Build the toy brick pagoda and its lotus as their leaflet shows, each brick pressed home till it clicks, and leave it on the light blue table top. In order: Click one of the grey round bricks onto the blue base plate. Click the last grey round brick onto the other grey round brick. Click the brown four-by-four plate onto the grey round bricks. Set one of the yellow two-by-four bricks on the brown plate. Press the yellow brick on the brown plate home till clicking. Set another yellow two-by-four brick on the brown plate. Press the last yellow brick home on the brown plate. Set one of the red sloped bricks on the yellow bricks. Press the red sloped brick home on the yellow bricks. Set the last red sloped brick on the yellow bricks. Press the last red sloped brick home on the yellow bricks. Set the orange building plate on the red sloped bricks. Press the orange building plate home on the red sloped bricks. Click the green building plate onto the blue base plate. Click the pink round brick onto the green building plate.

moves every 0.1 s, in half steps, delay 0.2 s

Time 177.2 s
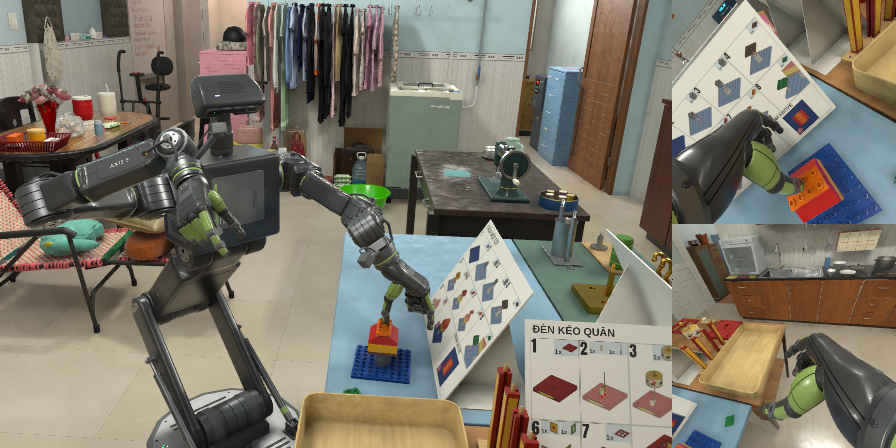C519 R453595496564577491486500401054t515500624i514594625m507543574r490540566l479539560e355588527 L540653531500600500403500523054t515501624i515406625m506457574r490460566l478461559e517620613

L499506503
Lt500499500
hold
hold
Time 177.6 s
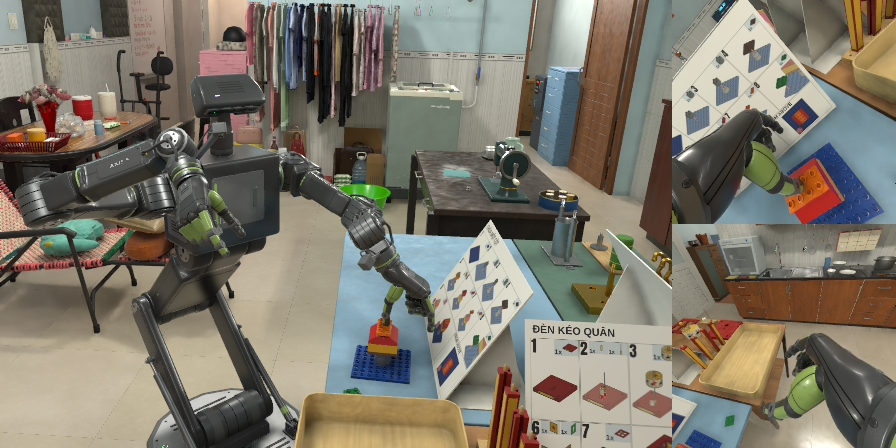C519 R453595496564577491486500401054t515500624i514594625m507543574r490540566l479539560e355588527 L540654531500600500403500523055t515501624i515406625m506457574r490460566l478461559e517621613

L499508503
L499512503t501498501
L502516503e501504502
L502520503e501506502
L502526503e499512503
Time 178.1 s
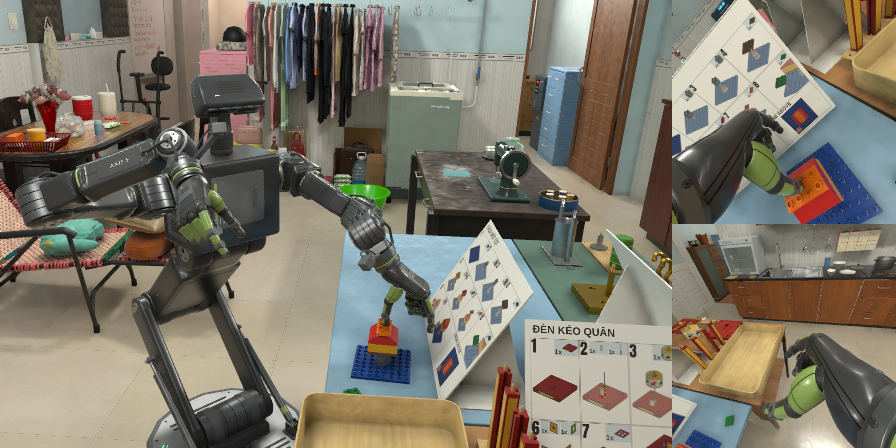C519 R453595496564577491486500401054t515500624i514594625m507543574r490540566l479539560e355588527 L540654531499600500403499524055t514501624i515406625m506457574r490460566l478461559e517620613

L499530503t501497501e499512503
L499532503e497516504
L500532504t502496501
L500532504t502495501
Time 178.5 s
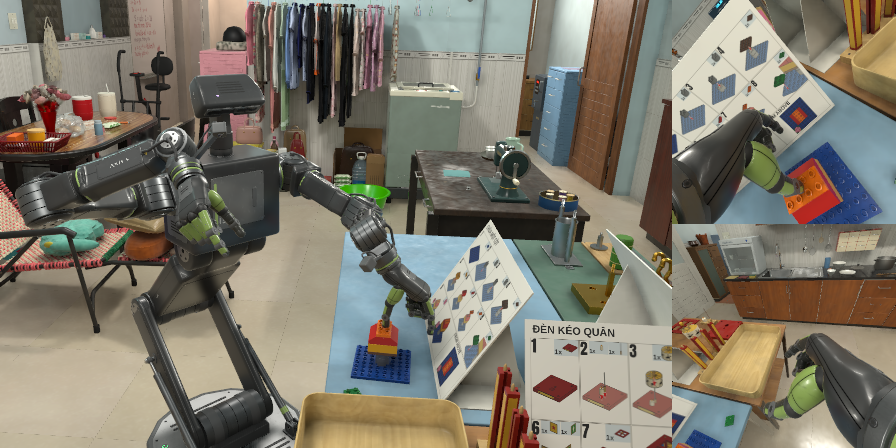C519 R453594496564576491486500401054t515500624i514594625m507543574r490540566l479539560e355588527 L541655531498600499403498524056t514503624i515406625m506457574r490460566l478461559e518620614

Lt502494501
hold
Lt502493501
hold
L497526504t502492501
